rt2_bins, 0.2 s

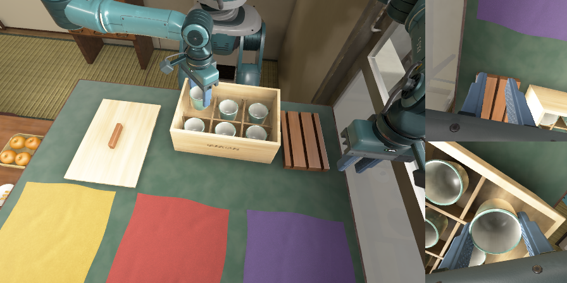R 369 -28 838, 0 -1 -100, -73 -69 0, 56. L 592 324 923, 0 0 -100, 0 -100 0, 26. Base. Camera 828 56 1342, -52 -5 -85, -12 99 2

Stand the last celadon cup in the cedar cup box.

0 128 128 116 128 128 128 147 128 128 128 128 128 128 195 128 128 128
